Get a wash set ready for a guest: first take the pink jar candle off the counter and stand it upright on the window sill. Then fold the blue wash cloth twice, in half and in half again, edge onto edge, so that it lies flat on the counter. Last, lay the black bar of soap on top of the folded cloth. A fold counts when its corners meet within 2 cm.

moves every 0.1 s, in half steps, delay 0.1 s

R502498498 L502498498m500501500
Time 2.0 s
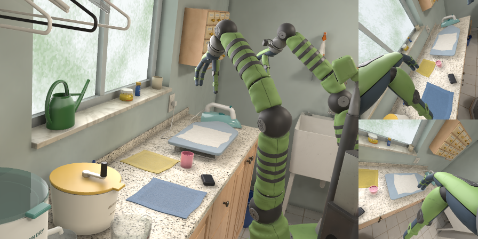C516 R603577722500600500459500591118t515472641i523610644m506610644e681583671 L537578644500600500541500409118t515527641i523390644m506390644e586583561

L503506508502504500500t500495502i500506500m500506500
L501518522502508500500t500489502i500512500m500512500
L500536542506516501500t500494502i500504501m500502500
L499552559508522499500t500482504i499512501m500506500
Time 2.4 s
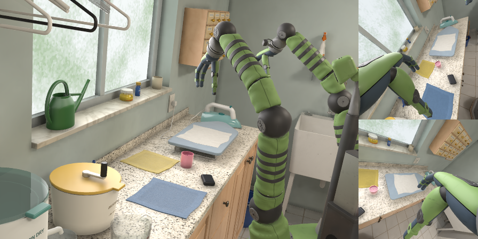C516 R603577722500600500459500591118t515472641i523610644m506610644e681583671 L537580646500600501538501407106t515519643i523399644m506398644e586583561

L497564572510526499500t500498500i500503500m500503500
L496572582510530499500t500490502i500506500m500505500
L497576589512532500500t500507497i501497499m500501500
L497578589512534498500t500500499i500503500m500503500
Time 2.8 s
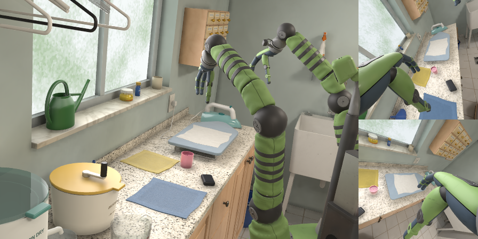C516 R603577722500600500459500591118t515472641i523610644m506610644e681583671 L536594663502600507518507402093t515511645i523404644m506402644e581583562

L497578589512532498500t500506498i500498499m500499500
L495576588512532500500t500503499m500499500
L495578590512532500500
L495578590512532500500i500499500
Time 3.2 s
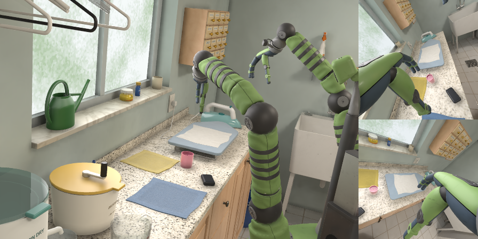C516 R603577722500600500459500591118t515472641i523610644m506610644e681583671 L535609680505599514498514401100t515516643i523402644m506402644e575583569

L495578588512532498500
L495576588512532500500
L495576588514534500500
L495576590514534500500
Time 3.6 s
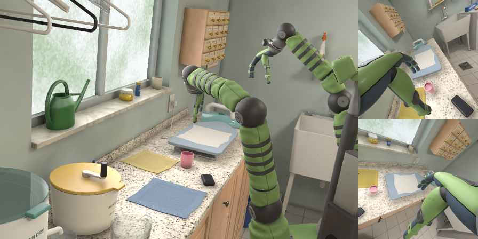C516 R603577722500600500459500591118t515472641i523610644m506610644e681583671 L534622695509598519480521404100t515517643i523402644m506402644e570582578

L495578588512532498500
R504498499 L495578588512532500500
L496584582512532500500
L495590576512532500500
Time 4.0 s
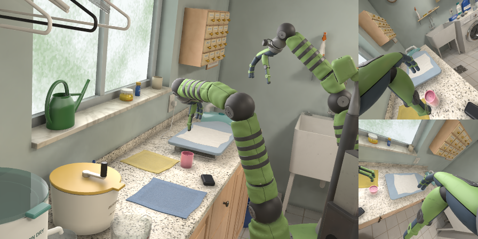C516 R603577722500600500459500591118t515472641i523610644m506610644e681583671 L533636712514596524460528413100t515517643i523402644m506402644e563583596

L495592562512528500500
L497590548510524499500
L500582530
L502572516502506500500
